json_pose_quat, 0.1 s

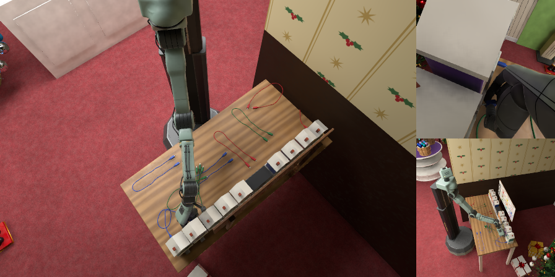R 793 49 26, 16 37 -92, 61 -77 -20, 0, tips 12 47 126, 24 68 131, 8 55 75, -13 51 67. Base. Camera 920 181 1485, -38 -3 -92, 1 100 -4
{"arm": {"position": [0.793, 0.049, 0.026], "rotation": [0.153, -0.930, -0.305, -0.136], "gripper": 0.000, "thumb": [0.012, 0.047, 0.126], "index": [0.024, 0.068, 0.131], "middle": [0.008, 0.055, 0.075], "ring": [-0.013, 0.051, 0.067]}, "base": [0.000, 0.000, 0.000]}

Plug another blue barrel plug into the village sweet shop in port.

{"arm": {"position": [0.793, 0.052, 0.028], "rotation": [0.151, -0.930, -0.307, -0.136], "thumb": [0.025, 0.062, 0.119], "index": [0.028, 0.052, 0.121], "middle": [0.008, 0.054, 0.075]}, "base": [0.000, 0.000, 0.001]}
